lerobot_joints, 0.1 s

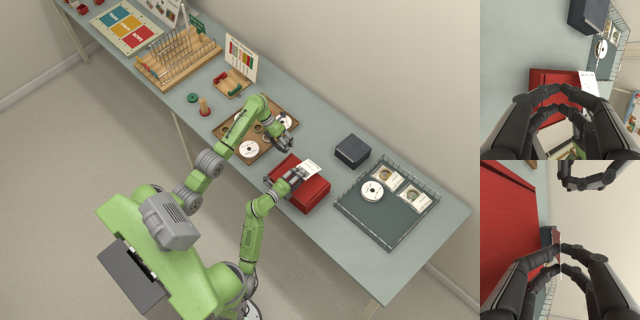R joints -32 -9 44 90 -23 -62 48, 645 0 151, 99 1 -16, 16 0 99, 0, tips 18 -5 145, 18 7 146, -18 6 146, -18 -5 145. L joints 7 53 47 11 85 -131 151, 699 125 162, 12 -58 -81, 11 -80 59, 0, tips 19 7 146, 18 -6 146, -18 -9 146, -18 4 146. Torso joints 562. Base. Camera -56 -597 1789, 30 43 -85, 73 -68 -9
{"right_j1.pos": -31.7, "right_j2.pos": -8.8, "right_j3.pos": 43.6, "right_j4.pos": 90.4, "right_j5.pos": -23.0, "right_j6.pos": -61.9, "right_j7.pos": 48.4, "right_grip.pos": 0, "right_thumb_x.pos": 18.4, "right_thumb_y.pos": -4.7, "right_thumb_z.pos": 145.3, "right_index_x.pos": 18.4, "right_index_y.pos": 6.7, "right_index_z.pos": 145.9, "right_middle_x.pos": -18.4, "right_middle_y.pos": 6.4, "right_middle_z.pos": 145.6, "right_ring_x.pos": -18.4, "right_ring_y.pos": -5.0, "right_ring_z.pos": 145.1, "left_j1.pos": 7.0, "left_j2.pos": 52.7, "left_j3.pos": 47.0, "left_j4.pos": 11.3, "left_j5.pos": 85.4, "left_j6.pos": -131.4, "left_j7.pos": 151.3, "left_grip.pos": 0, "left_thumb_x.pos": 18.6, "left_thumb_y.pos": 6.7, "left_thumb_z.pos": 145.8, "left_index_x.pos": 18.4, "left_index_y.pos": -6.3, "left_index_z.pos": 146.4, "left_middle_x.pos": -18.4, "left_middle_y.pos": -8.8, "left_middle_z.pos": 145.7, "left_ring_x.pos": -18.4, "left_ring_y.pos": 4.2, "left_ring_z.pos": 145.8, "t1.pos": 562.4, "forward.pos": 0.0, "left.pos": 0.0, "turn_left.pos": 0.0}

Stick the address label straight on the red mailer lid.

{"right_j1.pos": -34.8, "right_j2.pos": -12.4, "right_j3.pos": 43.8, "right_j4.pos": 94.2, "right_j5.pos": -25.8, "right_j6.pos": -63.2, "right_j7.pos": 50.9, "right_grip.pos": 0, "right_thumb_x.pos": 18.3, "right_thumb_y.pos": 3.8, "right_thumb_z.pos": 141.0, "right_index_x.pos": 18.4, "right_index_y.pos": -9.4, "right_index_z.pos": 137.8, "right_middle_x.pos": -18.4, "right_middle_y.pos": -8.4, "right_middle_z.pos": 138.6, "right_ring_x.pos": -18.4, "right_ring_y.pos": 7.6, "right_ring_z.pos": 138.9, "left_j1.pos": 7.0, "left_j2.pos": 52.8, "left_j3.pos": 46.8, "left_j4.pos": 11.4, "left_j5.pos": 85.2, "left_j6.pos": -131.2, "left_j7.pos": 151.2, "left_grip.pos": 0, "left_thumb_x.pos": 18.6, "left_thumb_y.pos": 3.7, "left_thumb_z.pos": 144.5, "left_index_x.pos": 18.4, "left_index_y.pos": -2.5, "left_index_z.pos": 144.8, "left_middle_x.pos": -18.4, "left_middle_y.pos": -4.9, "left_middle_z.pos": 144.4, "left_ring_x.pos": -18.4, "left_ring_y.pos": 0.1, "left_ring_z.pos": 144.6, "t1.pos": 562.4, "forward.pos": 0.0, "left.pos": 0.0, "turn_left.pos": 0.0}
